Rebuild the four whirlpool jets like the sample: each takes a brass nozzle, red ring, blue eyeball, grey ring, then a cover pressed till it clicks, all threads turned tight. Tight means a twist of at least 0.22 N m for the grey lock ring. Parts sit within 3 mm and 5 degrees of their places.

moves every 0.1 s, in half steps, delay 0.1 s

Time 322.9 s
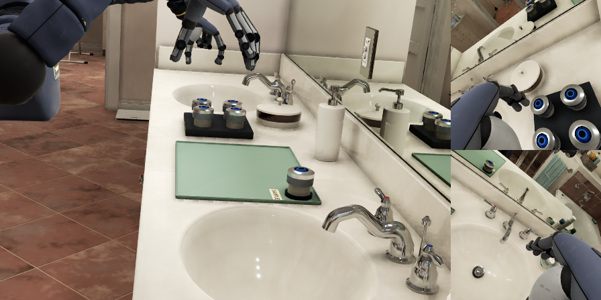C518 R499543505500600500600500498096t515488623i521606624m504606625r487607622l472604602e433544459 L492576703501600500408501460075t515498624i524408625m506408625r490460566l479461559e399541731

hold
hold
hold
hold
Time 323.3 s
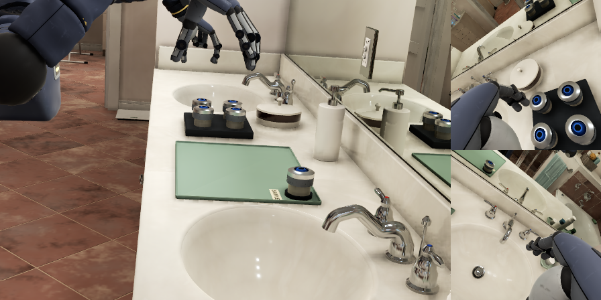C518 R499543505500600500600500498096t515488623i521606624m504606625r487607622l472604602e433544459 L490575702500600500408500460075t515498624i524408625m506408625r490460566l479461559e397541731

hold
hold
hold
hold
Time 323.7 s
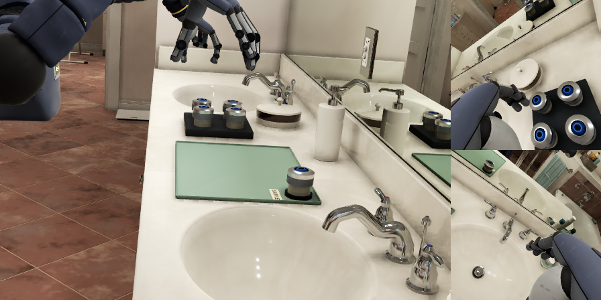C518 R499543505500600500600500498096t515488623i521606624m504606625r487607622l472604602e433544459 L490575702500600500408500460075t515498624i524408625m506408625r490460566l479461559e398541731

hold
hold
hold
hold
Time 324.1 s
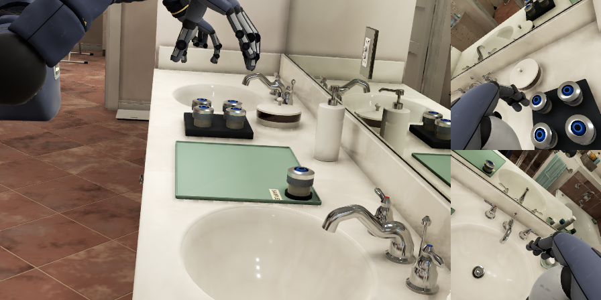C518 R499543505500600500600500498096t515488623i521606624m504606625r487607622l472604602e433544459 L490575702500600500408500460075t515498624i524408625m506408625r490460566l479461559e398541731

done
